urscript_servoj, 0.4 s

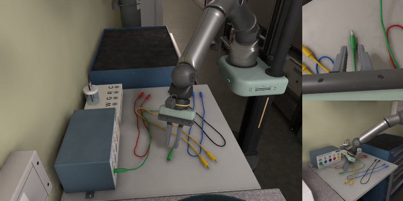R joints -47 50 3 75 11 28 -26, 501 570 45, 20 43 -88, 91 -42 0, 20. Torso joints 534. Camera 589 1093 587, -4 -82 -57, -100 7 -3
servoj([-0.8192, 0.8785, 0.0535, 1.3064, 0.1968, 0.4946, -0.4483])
rq_move(209)
set_torso([0.534])

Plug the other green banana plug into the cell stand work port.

servoj([-0.8197, 0.9592, 0.0608, 1.2308, 0.1970, 0.4898, -0.4480])
